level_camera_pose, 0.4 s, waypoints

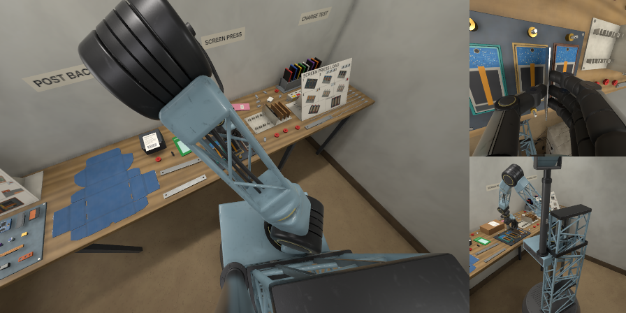R -9 713 576, 37 91 21, 79 -42 44, 0, tips 0 -12 175, 30 9 178, 0 9 178, -30 9 177. Base. Camera 805, 0 85 53, 100 0 0
R498678394537591521579458544000t500500500i500500500m500500500r500500500 B500500500

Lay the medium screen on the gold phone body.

R498681394536591520580459543000t500509496i500494498m500493497r500494497
